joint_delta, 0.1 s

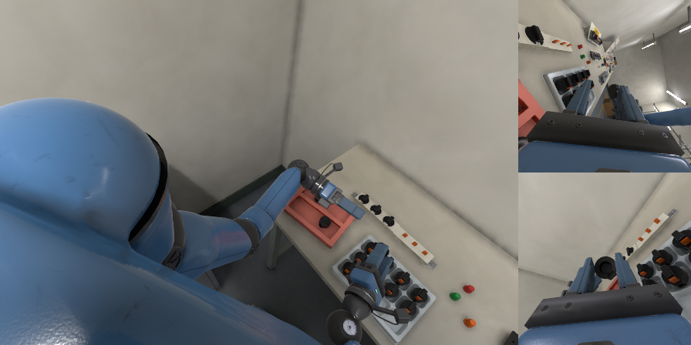R joints -42 -22 111 -85 -44 -40, 461 -81 943, 100 -4 -7, -8 -60 -80, 38. L joints 4 20 65 84 -96 144, 539 25 933, -4 -99 -9, -50 -6 86, 49. Torso joints 686. Base. Camera 87 46 1603, 47 37 -80, 62 -78 0

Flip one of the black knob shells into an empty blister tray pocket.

R474511544678395288494 L510454619398529497511 B500500500
